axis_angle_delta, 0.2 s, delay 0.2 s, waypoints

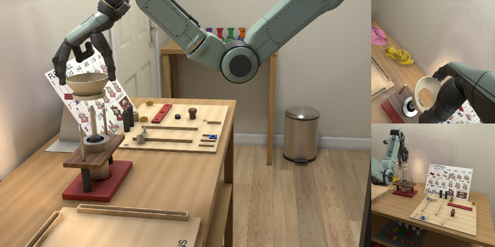R 469 573 308, 0 -1 -100, 57 82 0, 103, tips 20 -3 148, 31 119 150, 8 119 150, -14 51 67. Base. Camera -524 1048 582, 73 -58 -36, -63 -77 -3

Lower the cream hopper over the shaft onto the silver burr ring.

position: 0.0 0.0 -5.1; rotation: 0.74 0.12 -0.66 0.6; gripper: 8.9; thumb: 0.0 1.3 0.1; index: 0.0 -0.6 0.2; middle: 0.0 -0.4 0.1; ring: 0.0 -0.1 0.1
base: 0.0 0.0 0.0
